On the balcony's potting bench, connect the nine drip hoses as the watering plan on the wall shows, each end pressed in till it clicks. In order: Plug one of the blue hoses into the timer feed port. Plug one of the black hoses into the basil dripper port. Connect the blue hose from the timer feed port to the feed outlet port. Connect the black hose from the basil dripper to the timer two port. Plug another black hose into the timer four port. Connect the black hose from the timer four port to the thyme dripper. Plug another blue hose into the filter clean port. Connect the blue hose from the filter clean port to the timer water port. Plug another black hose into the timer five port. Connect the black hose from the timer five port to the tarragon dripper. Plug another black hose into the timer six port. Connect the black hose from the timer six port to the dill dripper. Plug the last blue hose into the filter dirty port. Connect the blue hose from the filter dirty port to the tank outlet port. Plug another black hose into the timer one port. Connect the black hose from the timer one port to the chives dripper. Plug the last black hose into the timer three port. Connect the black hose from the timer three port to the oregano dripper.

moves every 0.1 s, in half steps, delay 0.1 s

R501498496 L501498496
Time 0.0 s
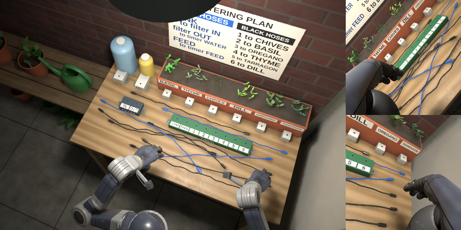C564 R576816323500600500566500575096t515488623i521606624m504606625r487607622l472604602e588820257 L475805340500600500434500425096t515512623i521394624m504394625r487393622l472396602e413811295

R501504496 L501504496
R500518498e500518500 L500518498e500520500
R500530498e500532502 L500530498e500532502
R500532498e499534504 L500530498e499534504
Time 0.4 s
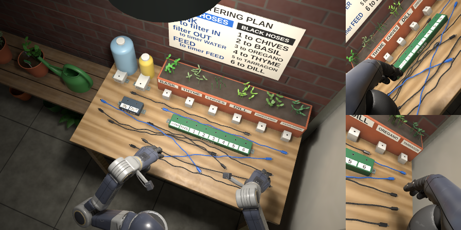C564 R576821323500600500566500575096t515488623i521606624m504606625r487607622l472604602e588824257 L475809340500600500434500424096t515512623i521394624m504394625r487393622l472396602e413815295

R500520498e500524502 L500520498e500522502
Re500510500 Le500508502
hold
L499498494
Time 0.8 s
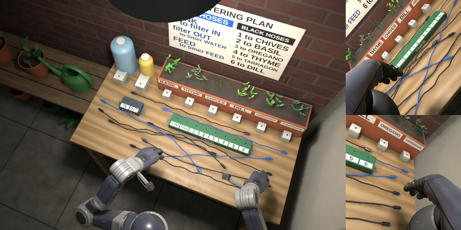C564 R576823324500600500566500575096t515488623i521606624m504606625r487607622l472604602e588827257 L475811340500600500434500424096t515512623i521394624m504394625r487393622l472396602e413818295

hold
hold
L500500498
L499506496498498500500
L497516493492496497500
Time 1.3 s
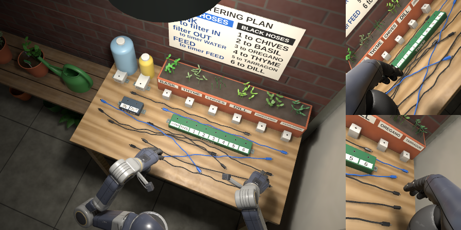C564 R576823323500600500566500575096t515488623i521606624m504606625r487607622l472604602e588827257 L475812340500600500434500424096t515512623i521394624m504394625r487393622l472396602e413818295

L495530491484492496500e501516480
L494546485477488492500e501520468
L493558479471484492500e504528460
L496566475465482489500e509534453
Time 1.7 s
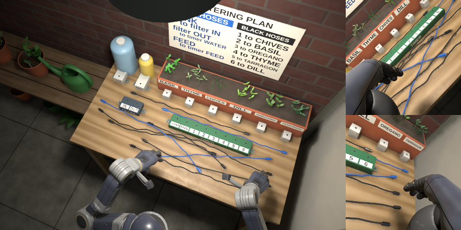C564 R576823323500600500566500575096t515488623i521606624m504606625r487607622l472604602e588827257 L474818338504599488439493421096t515512623i521394624m504394625r487393622l472396602e414821290

L503574468462482486500e514536448
L510580459460480484500e523540445
L519580454458480483500e525542443
L528576450456482483500e531540446
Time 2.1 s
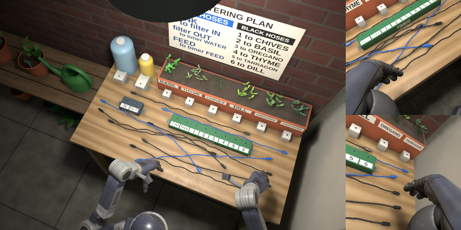C564 R576823323500600500566500575096t515488623i521606624m504606625r487607622l472604602e588827257 L475835330518591462449476417096t515512623i521394624m504394625r487393622l472396602e417830278

L538570447458484481500e536540447
L547562446461486480500e542538452
L555552448463488480500e545536458
L560542452466490483500
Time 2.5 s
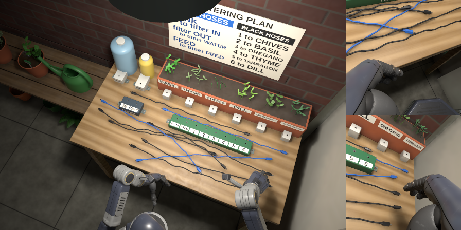C564 R576823323500600500566500575096t515488623i521606624m504606625r487607622l472604602e588827257 L484850318537570439454456423096t515512623i521394624m504394625r487393622l472396602e426839266

L559532456470494483500
L556522462474496484500e542526478
L551514469480496487500e539524484
L544508474483498489500e532518489
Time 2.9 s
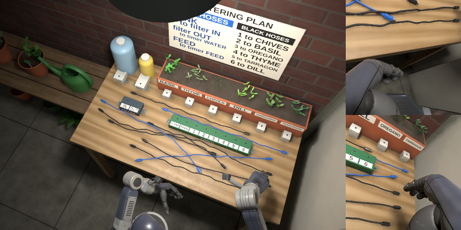C564 R576823323500600500566500575096t515488623i521606624m504606625r487607622l472604602e588827257 L500857308550545426451445433096t515512623i521394624m504394625r487393622l472396602e438847258

L535504481489500492500e525512494
L524502488493500495500e519508497
L513502492e510506498
hold
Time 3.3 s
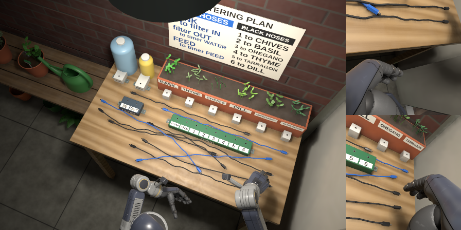C564 R576823323500600500566500575096t515488623i521606624m504606625r487607622l472604602e588827257 L506858305553536423448442437096t515512623i521394624m504394625r487393622l472396602e441849257

hold
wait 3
L499498496
hold
L501498496
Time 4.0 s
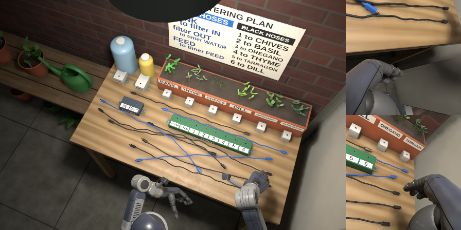C564 R576823323500600500566500575096t515488623i521606624m504606625r487607622l472604602e588827257 L507858305553536423448442437096t515512623i521394624m504394625r487393622l472396602e442849257

hold
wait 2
L503498496
L509498495498498498500
L519496497497496493500e514508498
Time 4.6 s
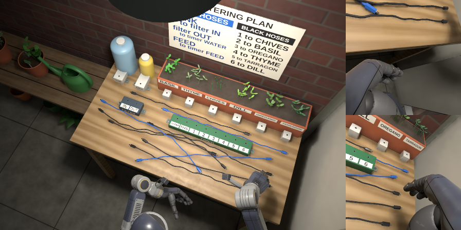C564 R576823323500600500566500575096t515488623i521606624m504606625r487607622l472604602e588827257 L507858304553536423448442437096t515512623i521394624m504394625r487393622l472396602e442849257

L529494498495496491500e525512498
L537492498495496491500e533514499
L545490497496496489500e536516500
L553484498496496487500e542520502
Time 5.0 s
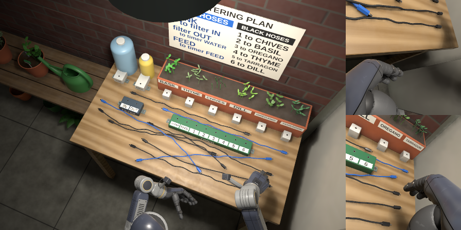C564 R576823323500600500566500575096t515488623i521606624m504606625r487607622l472604602e588827257 L513857304557530423446443438096t515512623i521394624m504394625r487393622l472396602e446851256

L560478503496494485500e550520506
L568470506496494483500e557520509
L571462511497496481500e560520515
L575452515499496480500e563518524
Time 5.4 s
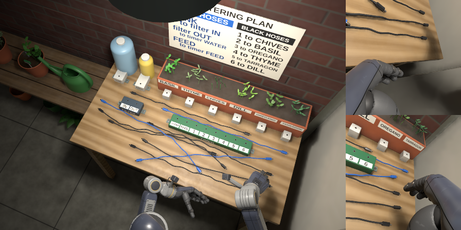C564 R576823323500600500566500575096t515488623i521606624m504606625r487607622l472604602e588827257 L527852305563521425442448437096t515512623i521394624m504394625r487393622l472396602e457855258

L576442522503494480500e566516530
L573434525505494483500e567514539
L570426529507496483500
L566418532511496483500
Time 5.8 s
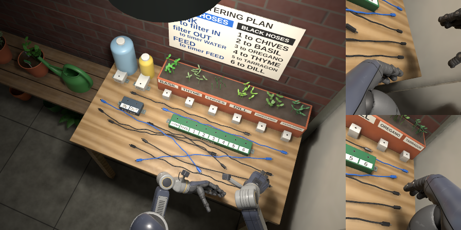C564 R576823323500600500566500575096t515488623i521606624m504606625r487607622l472604602e588827257 L544839311567512427437457435096t515512623i521394624m504394625r487393622l472396602e472859265

L562412534515496484500e554500569
L553410534518494487500e543494577
L543410537522492491500e535488586
L540410528525496494500e528480593
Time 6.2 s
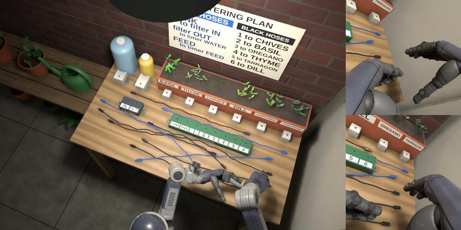C564 R576823323500600500566500575096t515488623i521606624m504606625r487607622l472604602e588827257 L557820319571512430435472429096t515512623i521394624m504394625r487393622l472396602e484859280

L535414520529500496500e518472596
L529424510531502499500e507464598
L523438506532504503500e495460596
L519452505533504509500e486452595
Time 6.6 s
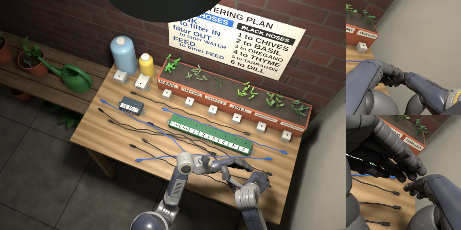C564 R576823323500600500566500575096t515488623i521606624m504606625r487607622l472604602e588827257 L566801325571527435435492425096t515512623i521394624m504394625r487393622l472396602e488851307

L515466506532502513500e474444591
L511482510532498517500e465442584
L506496513531496521500e458438577
L501508520529494525500e451434567
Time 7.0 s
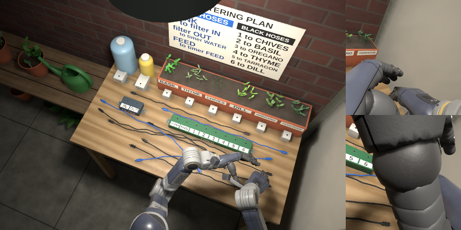C564 R576823323500600500566500575096t515488623i521606624m504606625r487607622l472604602e588827257 L569796328567548443434501425096t515512623i521394624m504394625r487393622l472396602e482841322

L494518527526492526500e449432557
L487526530524492528500e446434548
L483532534520490527500e445434540
L478534537518488527500e445436532
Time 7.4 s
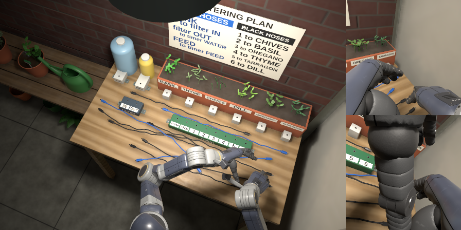C564 R576823323500600500566500575096t515488623i521606624m504606625r487607622l472604602e588827257 L567801335557571458438504422096t515512623i521394624m504394625r487393622l472396602e471826335

L472536538516488525500e452440521
L470534538514490524500e455446515
L468530536513490522500e464452511
L469526532509490518500e465456507
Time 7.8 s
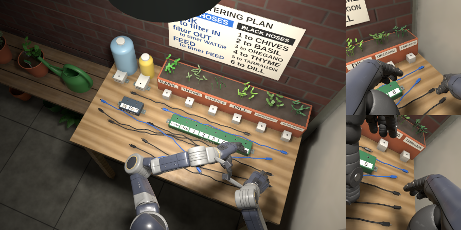C564 R576823323500600500566500575096t515488623i521606624m504606625r487607622l472604602e588827257 L561810344544585472444502417096t515512623i521394624m504394625r487393622l472396602e459813340

L474524526508490515500e473464504
L477518521506492513500e479468503
L482512513504496511500e486478502
L489508506503498507500e494488501
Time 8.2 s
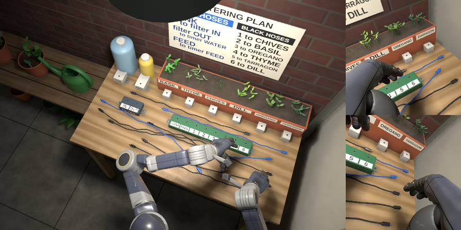C564 R576823323500600500566500575096t515488623i521606624m504606625r487607622l472604602e588827257 L554816352534592481451500413096t515512623i521394624m504394625r487393622l472396602e452804341

L496502501502498502500
hold
hold
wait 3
L501498494
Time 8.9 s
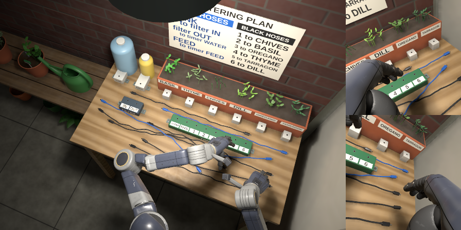C564 R576823323500600500566500575096t515488623i521606624m504606625r487607622l472604602e588827257 L552817353533593482451500413096t515512623i521394624m504394625r487393622l472396602e451803341

hold
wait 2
Rm500497500
Ri498500500m500480498r500487501l500497502 L500498498
Ri496500500m501453483r500460494l502476507
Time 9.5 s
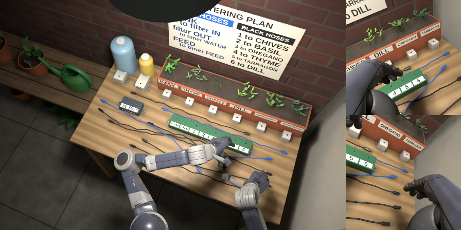C564 R576823323500600500566500575096t515488623i521606624m504600625r487604622l472604603e588827257 L553816352533593482451500413096t515512623i521394624m504394625r487393622l472396602e451803341

Ri495500500m502444459r502439468l506444494
Rm502461454r503450451l507439465
Ri498500500m501485468r502476453l504463454
Rr501496474l501491465
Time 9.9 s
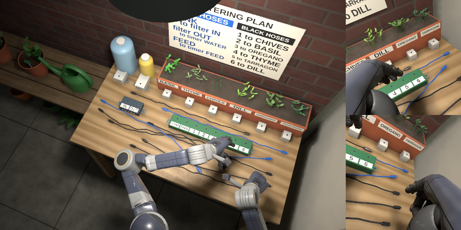C564 R576823323500600500566500575072t515488623i516604624m506544582r490541583l478540584e588827257 L553816353533593482451500413096t515512623i521394624m504394625r487393622l472396602e451803341

Rm500500496r500500491l500500488
Rl501500498
Rr500500499l501500498
Rl500501497 Li501500500r500513502l500503502
Li502500500m501500500r501546492l502524507
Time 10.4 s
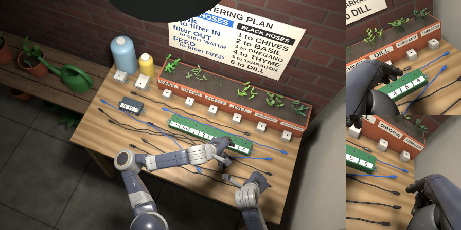C564 R576823323500600500566500575072t515488623i515605624m506544574r490540567l479538562e588827257 L553816353533593482451500413096t515512623i521394624m504394625r487393622l472396602e451803341

Li502500500m502500500r502561468l506556494
Lr502549450l507561465
Rl501500500 Lr502521458l504537454
Ll501509465
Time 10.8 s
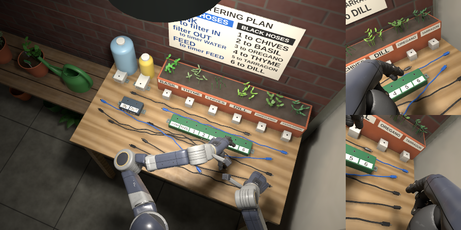C564 R576823323500600500566500575072t515488623i515605624m506544574r490540566l478539560e588827257 L553816353533593482451500413096t515512623i523394624m506394625r489456591l477452596e451803341

Ll500500488
Lr500500495l501499495
B502504501
Lr500499497 B507514503
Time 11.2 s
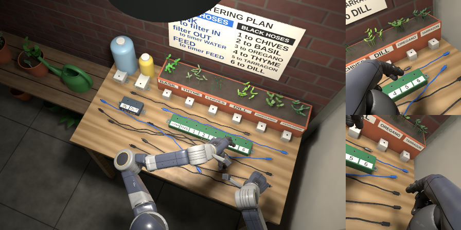C564 R576823323500600500566500575072t515488623i515605624m506544574r490540566l479539560e588827257 L553816353533593482451500413096t515512623i523394624m506394625r490460570l479462562e451803341

R498500500 B514527505
Lr500500499 B520538506
B524546508
L495502505 B526551510
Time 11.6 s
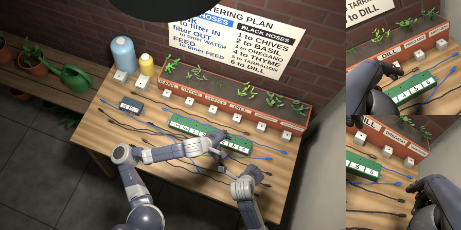C564 R571823334500600500565500576072t515488623i515605624m506544574r490540566l479539560e583827269 L547816363533593483453500412096t515512623i523394624m506394625r490460567l479461560e446803352

B526553510
B526552509
B524548508
B520540508
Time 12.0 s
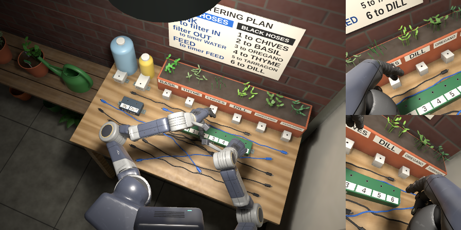C564 R556823362500600500562500578072t515488623i515605624m506544574r490540566l479539560e572827296 L532817390534593483455500411096t515512623i523394624m506394625r490460566l479461560e432803374

B515530506
B510518503
hold
hold
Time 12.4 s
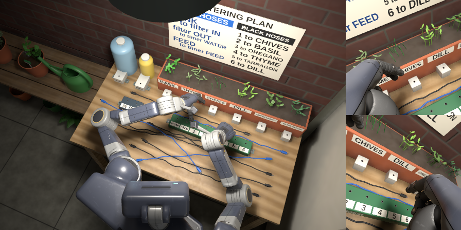C564 R548823378500600499561500579072t515488623i515605624m506544574r490540566l479539560e565827311 L523817405534593483457500410096t515512623i523394624m506394625r490460566l479461560e423803387

hold
hold
hold
hold
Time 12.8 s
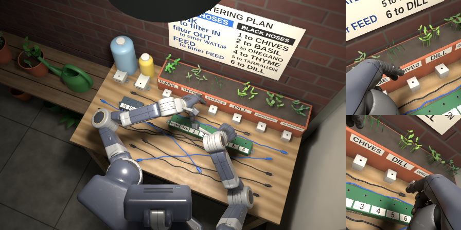C564 R549823376500600500561500579072t515488623i515605624m506544574r490540566l479539560e565827311 L524816403534593484457500410096t515512623i523394624m506394625r490460566l479461560e424803387

hold
hold
R507500493t500501500i500499500 L505498493t500499500i501502501m500501500
R531508495t500509502i500491502 L517502493499500496500t500491501i500512501m500509500
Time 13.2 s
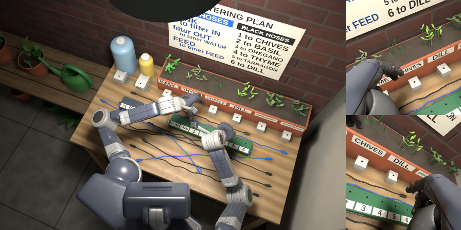C564 R548823377500600500561500579072t515488623i515605624m506544574r490540566l479539560e565827311 L524817405534593483457500410096t515512623i523394624m506394625r490460566l479461560e423803387

R559516495t500512501i500488501 L533508493495500491500t500488501i500514501m500512500
R582522492t500514499i500485496 L548512489494498487500t500486501i500512500m500512500
R594524492t500511495i500488492 L559514483492498485500t500489500i500510499m500512500
R599524491t500511489i501486483 L563516483493500483500t500490500i500511500m500512500e538528502
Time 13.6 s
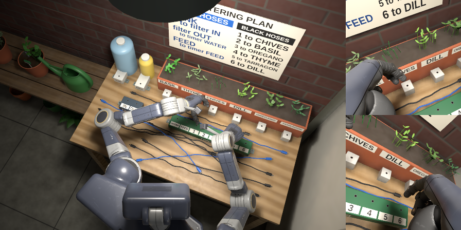C564 R560827376500600500561500579053t515500624i516592625m506544574r490540566l479539560e569830306 L531818403539590481457500410078t515500624i523409626m506405625r490460566l479461560e428806388

R599526489t501512484i501489486 L563516483493500483500t500488500i500512500m500512500e536524501
R597526490t501511487i501490491 L563514483493498483500t500488500i500512500m500512500
R596526492t501512492i501490498 L563516483493498483500t500489500i500512500m500512500
R599526491502498500500t501510497i501490500 L563516483493500483500t500490500i500505500m500511500
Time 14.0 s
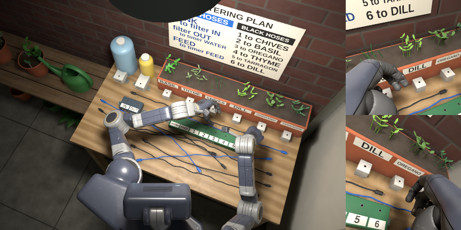C564 R582833375500600499561501579029t517516609i517575608m506544574r490540566l479539560e576833297 L545822400551583476458500409050t515486624i523423625m506420625r490460566l479461560e436812388

R599526491t501510499i500495500 L563516483493500483500t500492500i500505500m500505500
R597526490t500503500i499500500 L563516483491498482500t500497500m500504500e539524494
R596526492500500498500t500503498i501493497m500500498r500500499l500500499 L563516485491498482500t500501500i500501500m500501500
R594530492t499497500i500497500m500499500r500500501l500500499e523490481 L563516485493498483500t501490498i500506499m500507498r500500499l500500499
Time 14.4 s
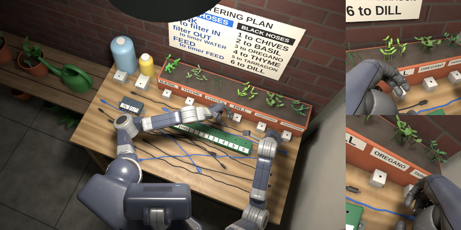C564 R604839374499600500560501580014t517527606i517567608m506544574r490540566l479539560e581834291 L560825397561574471458499409031t515476625i523431625m506430625r490460566l479461560e445819387

R590538492t500502501m500500501l500501500e521490481 L563516483493498483500t500498500i500501500m501501500r500499500l500500499
R584550493t501508498i501493498m501500500r500500499l500500499 L561516483493498483500t501489498i500505499m500505499r500500499l500500499
R578560494t502520491i503483490m500500497r500500497l500500498 L561516483493500483500t499503501i500498501m500497501r500500501l500500501
R564572494t500501499i500499499m500501500r500500499l500499500 L559516485492500485500
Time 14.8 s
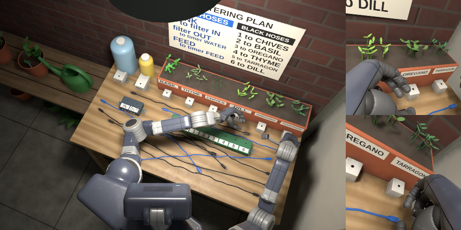C564 R624848373500600500560501580010t517529606i518563607m506543574r490540566l479539559e585833287 L575829394570563467459499409023t516471624i523434625m506434625r490460566l479461559e454824384

R549576495t499494503i498509504m500500501r500500501l500500501 L554514488492498485500
R527570496m500500502r500500502 L542512488494498487500i500499500e530510488
R510554498t500495502 L530506490497498491500r500500499
R500530498 L513502496499500496500
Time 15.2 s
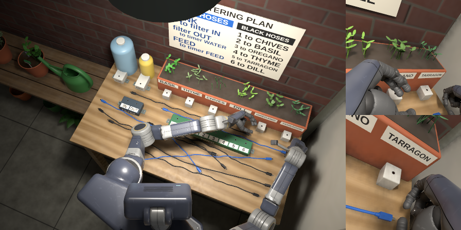C564 R636865372500600500560500580009t517530606i518564608m507543574r490540566l478539559e584835285 L589832391577553464459498409028t515474625i523432626m506432625r490460567l479461560e463828381

R496508499
hold
hold
L498498498
